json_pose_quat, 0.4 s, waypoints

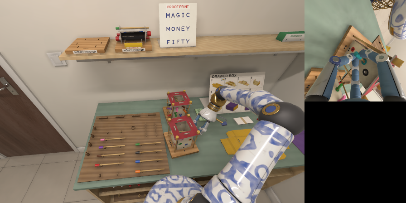R 452 -127 922, -33 42 -84, -23 83 51, 5, tips 0 -6 146, 18 9 146, -5 3 145. Base. Head -2 43. Camera 23 148 1563, 73 -2 -68, -3 -100 0
{"arm": {"position": [0.452, -0.127, 0.922], "rotation": [0.134, 0.158, -0.947, -0.244], "gripper": 0.005, "thumb": [0.000, -0.006, 0.146], "index": [0.018, 0.009, 0.146], "middle": [-0.005, 0.003, 0.145]}, "base": [0.000, 0.000, 0.000], "head": [-0.029, 0.753]}

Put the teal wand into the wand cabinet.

{"arm": {"position": [0.454, -0.134, 0.923], "gripper": 0.006, "thumb": [0.000, -0.007, 0.146], "index": [0.019, 0.010, 0.146], "middle": [-0.006, 0.004, 0.146]}, "head": [-0.030, 0.753]}
